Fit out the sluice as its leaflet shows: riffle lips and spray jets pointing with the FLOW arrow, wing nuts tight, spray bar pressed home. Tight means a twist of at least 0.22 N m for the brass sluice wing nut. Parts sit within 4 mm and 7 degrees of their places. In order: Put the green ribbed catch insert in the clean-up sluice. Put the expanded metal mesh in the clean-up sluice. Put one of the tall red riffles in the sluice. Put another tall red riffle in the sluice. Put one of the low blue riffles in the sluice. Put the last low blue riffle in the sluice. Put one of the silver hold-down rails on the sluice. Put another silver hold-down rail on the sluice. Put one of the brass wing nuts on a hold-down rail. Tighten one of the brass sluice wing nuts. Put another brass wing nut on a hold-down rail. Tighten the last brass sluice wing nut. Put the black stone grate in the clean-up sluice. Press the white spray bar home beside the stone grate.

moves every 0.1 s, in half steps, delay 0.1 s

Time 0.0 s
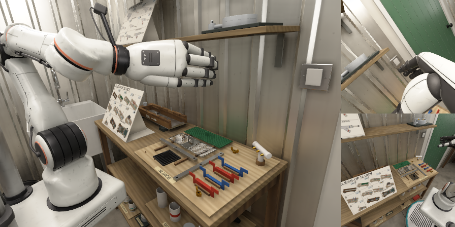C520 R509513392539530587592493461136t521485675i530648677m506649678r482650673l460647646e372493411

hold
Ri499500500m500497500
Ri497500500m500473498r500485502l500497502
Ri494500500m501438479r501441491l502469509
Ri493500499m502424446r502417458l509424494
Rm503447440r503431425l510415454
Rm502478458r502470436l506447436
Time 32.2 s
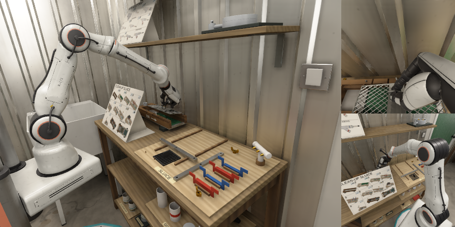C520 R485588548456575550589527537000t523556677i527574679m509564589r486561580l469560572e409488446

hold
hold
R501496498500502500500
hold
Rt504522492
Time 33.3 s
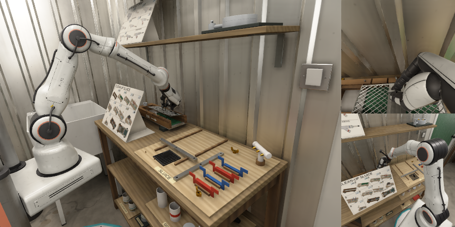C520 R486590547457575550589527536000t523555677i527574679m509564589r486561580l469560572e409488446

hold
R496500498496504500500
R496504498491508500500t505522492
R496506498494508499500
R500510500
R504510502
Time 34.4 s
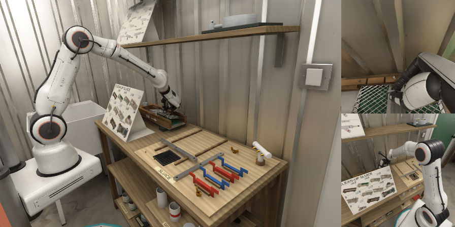C520 R487596548460577550591527532000t524555677i527574679m509564589r486561580l469560572e410489448

R487512491513500482500
R489514490511500483500
R490516493508500484500
R492514494505502487500
R493510496502502492500t506522492
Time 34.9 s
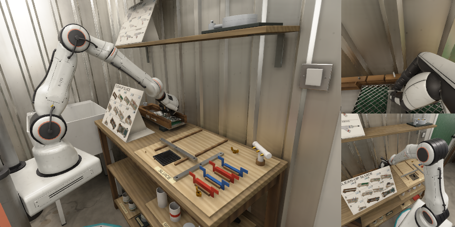C520 R485601547471577557594510534000t524555677i527574679m509564589r486561580l469560572e407487447

R496504498
hold
hold
hold
R499498502
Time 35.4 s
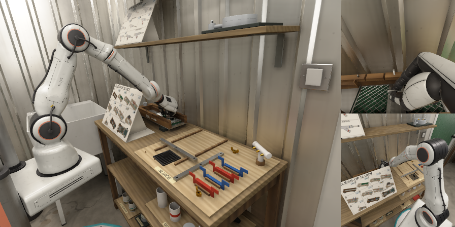C520 R484602547474578557594507533000t524555677i527574679m509564589r486561580l469560572e407487447

R498500504
R497504501
R498506499
R498506499
R496506498
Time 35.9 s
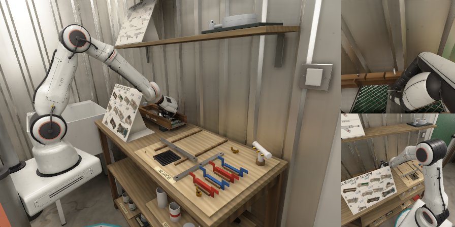C520 R484604548473578557594508533000t524555677i527574679m509564589r486561580l469560572e408488448

R497504496
R497502496
hold
hold
Rt505517494i500483493
Rt502506498i500495498
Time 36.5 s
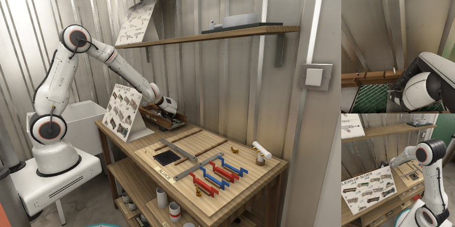C520 R484604547474578557594507533000t524555677i527574679m509564589r486561580l469560572e408488448

Rt500499500i500501500
Rt500499500i501501500
Rt500498500i500501500
Rt500498500i500502500
Rt500494500i499506500m500499502r500499502l500499502
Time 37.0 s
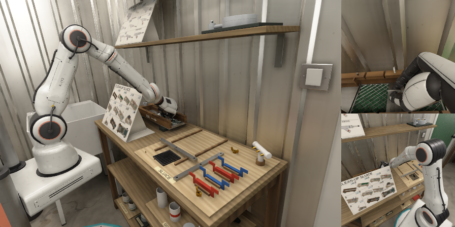C520 R484605547474578557594508533000t524553677i526577679m509564589r486561580l469560572e408488448

Rt499492500i498513500m500499508r500500505l500500504
Rt499496500i497508499m500499508r500497508l501498505
Rt498500500i497503499m500500509r500499504l502497508
Rm500499507r500496506
Ri499498500m500498506r500497505l500500504
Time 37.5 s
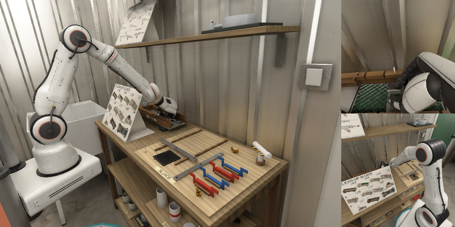C520 R484605547474578557594508533006t522547677i523587678m509563599r486559587l470556580e408488448

Rm500499504l500500503
Rr500500503
Rm500501502r500501502
Rl501499501
R498486499
R502472496
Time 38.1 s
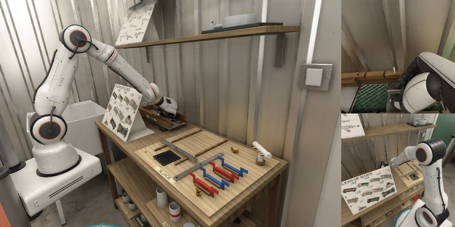C520 R484605547473578557594508533005t521548677i523585678m509562606r486557593l470556585e408488448

R509458487501500498500
R521452472502500496500
R539460448503502490500
R557474426505502487500
R561488414505502487500
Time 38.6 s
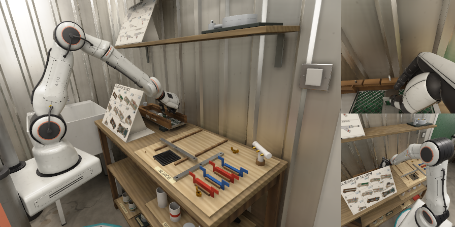C520 R491594539479578559595502532005t521548677i523585678m509562606r486557594l470555585e405485441

R559494413503502486500
R555496409500504482500
R549496406501504480500
R544496404498502481500
R541498400496502480500
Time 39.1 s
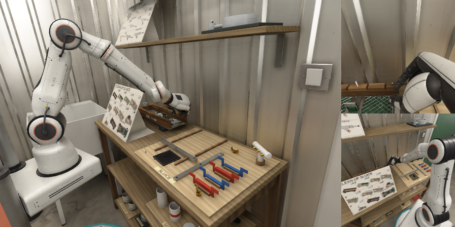C520 R508593515492579560594486530005t521548677i523585678m509562606r486557594l470555585e407485434

R538498403494504481500
R534498401491504482500
R534498401490502484500
R534498401489500486500
R532498400487500487500
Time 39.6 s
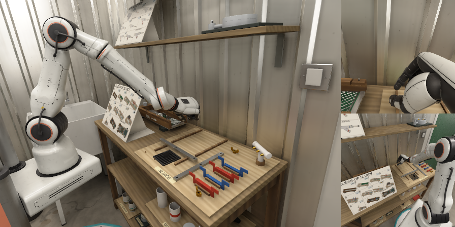C520 R519593487508583555591472530005t521548677i523585678m509562606r486557594l470555585e408484427

R532496400487500487500
R532498402485500490500
R532500402484500492500
R532498397483500494500
R530498401483498498500
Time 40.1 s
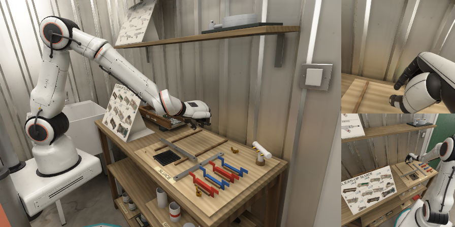C520 R530593459517589543588467534005t521548677i523585678m509562606r486557594l470555585e411485420

R532498402482498500500
R532498402484498501500
R531498399483498503500
R531498399484498505500
R531500399486496506500
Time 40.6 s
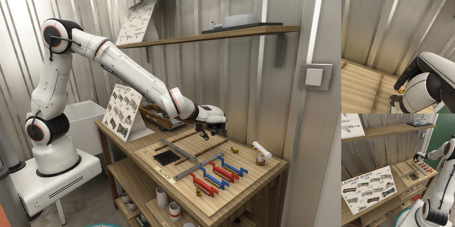C520 R539593430515594530587473541005t521548677i523585678m509562606r486557594l470555585e418489412

R529502398487496509500
R526502399488496510500
R523502397490496511500
R518506402492498512500
R515508407495498511500
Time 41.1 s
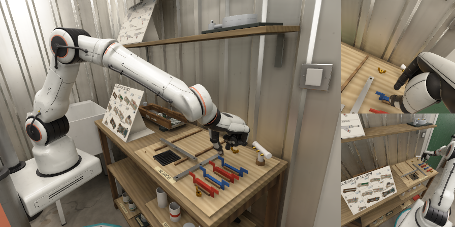C520 R546594402505598521587486547005t521548677i523585678m509562606r486557594l470555585e428499401

R512512423496498509500
R508514444496498507500
R504512470
R500512491
hold
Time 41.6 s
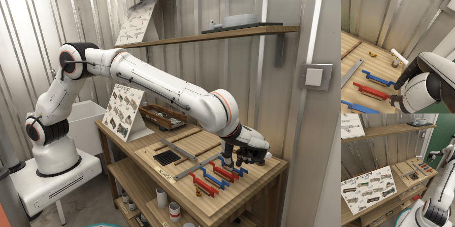C520 R549598386498598518587493549005t521548677i523585678m509562606r486557594l470555585e434507395

hold
R499498502
hold
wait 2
R498498504
hold
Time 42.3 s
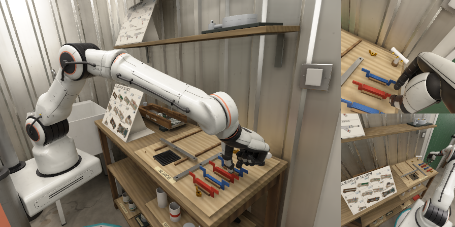C520 R549599386498598518587493549005t521548677i523585678m509562606r486557594l470555585e434507395

hold
hold
R497512505
R497528510
R495536513
R495534513
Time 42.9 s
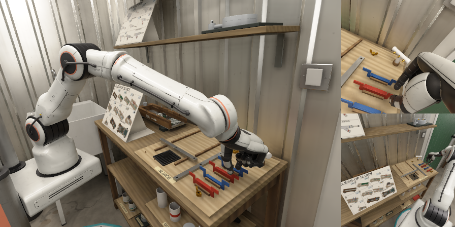C520 R549603387498598518587493549005t521548677i523585678m509562606r486557594l470555585e435507395

R496526512
R498518508
R497508505
hold
hold
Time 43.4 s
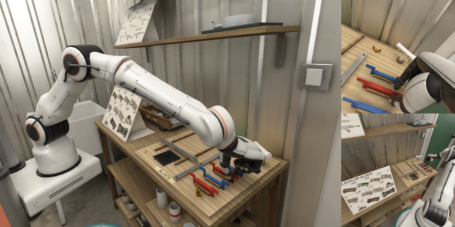C520 R548609389498598518587493549005t521548677i523585678m509562606r486557594l470555585e436508396

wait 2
Rt500506500i500494500
hold
Rt500506500i501494500
Rt500506500i501494500
R499500502t500505500i501494500
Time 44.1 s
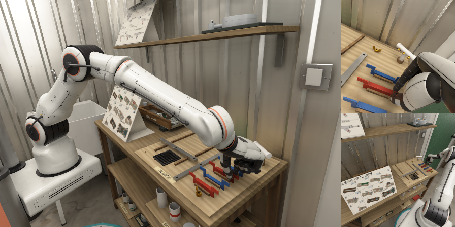C520 R548609389498598518587493549000t522554677i523579679m509562606r486557594l470555585e436508396

Rt500501499i500498499
R497498501t500508496i501492496m500500498r500501498l500500498
R497492501t501516494i502485494m500499495r500500496l501500496
R498484499t502522492i503482491r500500496
R500476500t502519493m500500495r500500496l501501496
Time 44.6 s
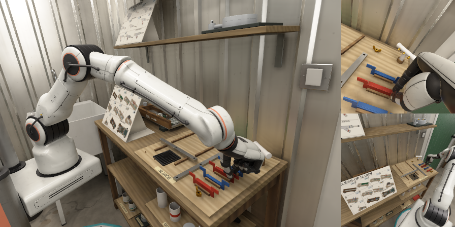C520 R548608389498598518587493549000t521557676i523575678m509562602r486557591l470555582e436507396

R499474502t502519493i503481492m500500495r500500496l501501496
R499476502500498500500r500500496
R497484501m500500496r500501496l500501497
Ri504480492m500500496r499501496l500501497
hold
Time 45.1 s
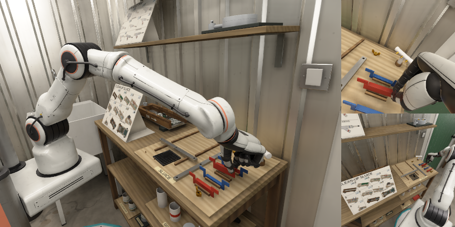C520 R548603389498598518587493549000t521558676i523576678m509562595r486557584l470557576e435506396

Rm500500496r499501497l500501497
hold
R498490508500502500500t502517494m500501497r500502498l500501498
R495478520
R489468539498504499500t503517494m500502498r500502499l500501499
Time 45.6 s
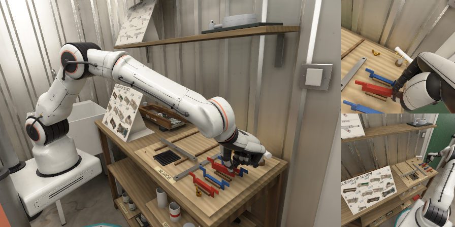C520 R548602390498598518587493549000t521558676i525576678m509562590r486559581l469559573e434505397

R484466563496508498500
R480464584496510498500
R477464594499510497500
R475462599499512497500
R474464601498512499500
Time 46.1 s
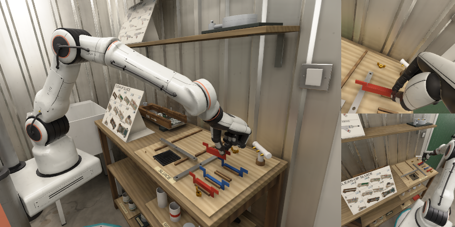C520 R543593410502599517591492541000t522558676i525576678m509564589r486560580l469559572e421492410

R473466603499514497500
R469470601499516497500
R468474596499516497500
R470478586499516497500
R472484573499514497500
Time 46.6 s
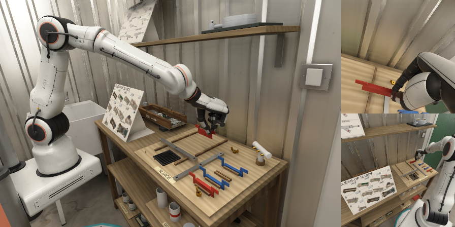C520 R536585437506599515596490527000t522558676i525576678m509564589r486560580l469559572e406483421

R474488561501512498500
R476492553501510498500
R480492544500510500500
R482492540500510500500
R484494537501508498500
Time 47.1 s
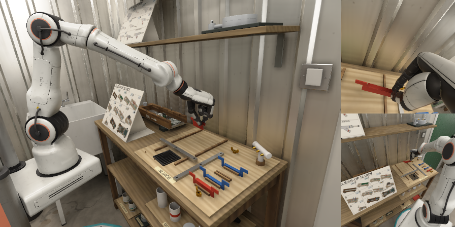C520 R530582452510599514598488516000t522558676i525576678m509564589r486560580l469559572e398481425

R486494533501508498500
R487496527502508501500
R487496527502506501500
R487496527500506500500
R487496527500508500500t504517494r499501499
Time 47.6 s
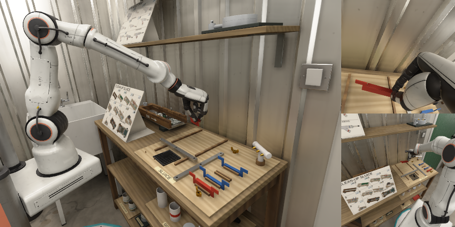C520 R526581461511598515599487509000t522558676i525576678m509564589r486560580l469559572e394480426

R487496525500508500500
R487496525500508500500
R487496525500506500500
R487496525500506500500
R486496529501508498500
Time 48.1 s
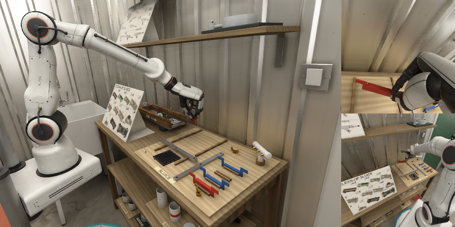C520 R523581468513598514599487502000t523558676i525576678m509564589r485561579l469559572e392479428

R484498532501510498500
R483498534502510501500
R481496538502510501500
R478496543502512501500
R472498551502516501500
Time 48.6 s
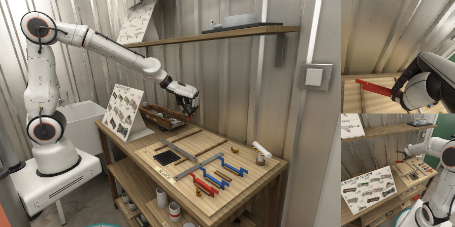C520 R519580477514598514599487492000t523558676i525576678m509564589r485561579l469559572e390479429

R469496563503518499500
R462496575503522499500
R458498584502526501500
R454500591501528503500
R450500596503530504500
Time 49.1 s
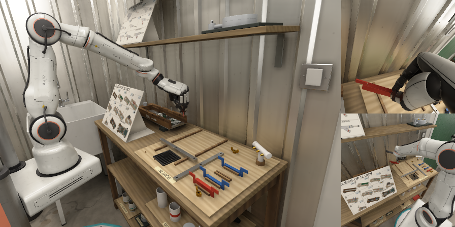C520 R509579497518598513595487471000t523558676i525576678m509564589r485561579l469559572e391480436

R450500596502530505500
R448500595502530505500
R449502593502528505500
R449502593502528505500
R448502590501528507500
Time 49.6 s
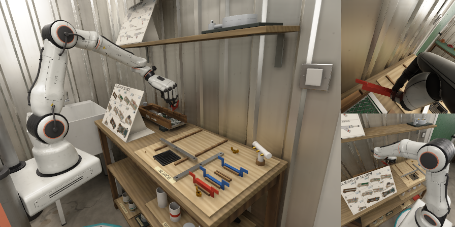C520 R495579522519598509583490445000t523558676i525576678m509564589r485561579l469559572e396486454

R450504587501528507500
R450504582499526506500
R449504579499526506500
R450504573499524506500
R452504570497524505500
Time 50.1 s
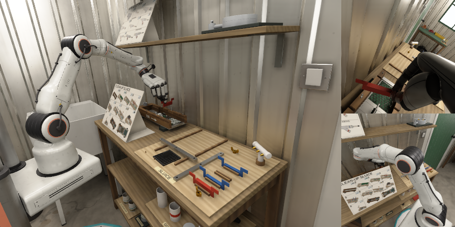C520 R480580545517598504566492425000t523558676i525576678m509564589r485561579l469559572e399499475

R449506562497522505500
R445510555497520505500
R445512546497518505500
R449514539498518504500
R458518530498514504500
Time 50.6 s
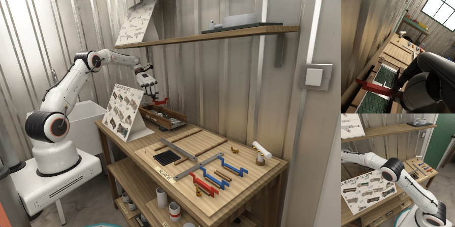C520 R466582560515599498549490413000t523558676i525576678m509564589r485561579l469559572e399516492

R469524522498510504500
R482528513498506504500
R495522502
R499514497t505517494i502479492
hold
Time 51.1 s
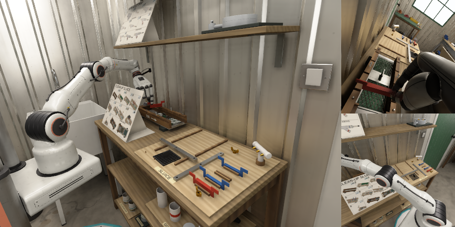C520 R460588564514599495543489410000t523558676i525576678m509564589r485561579l469559572e399524497

hold
hold
hold
hold
R503498495
R504498493
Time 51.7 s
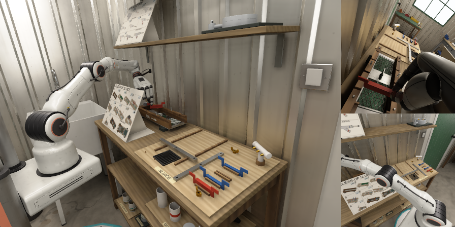C520 R460588564513599495543490410000t523557676i524575678m509564589r485561579l469559572e399524497

hold
R500498496
hold
hold
R496502496500488496500
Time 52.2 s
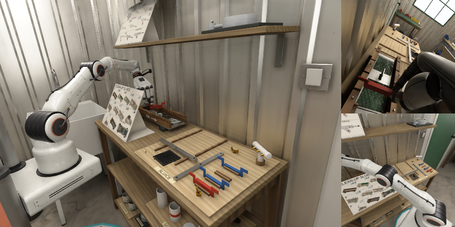C520 R460588563513599495543490410000t523557676i524575678m509564589r485561579l469559572e399523496

R489508495502478492500
R489510495501484494500
R495510497502494496500
R501512498t503518494
R503508499
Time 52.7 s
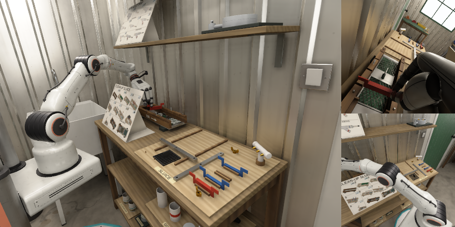C520 R459592563518598497552488415000t523557676i524575678m509564589r485561579l469559572e395516493

R503508499
R501510498504500497500
R496518494506500492500
R493522492509500487500
R495518493508500488500
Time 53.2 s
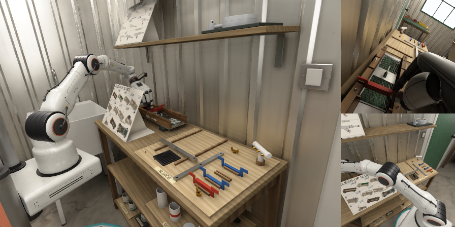C520 R459596563524597501551489415000t523557676i524575678m509564589r485561579l469559572e394514491

R496512494
hold
hold
hold
hold
hold
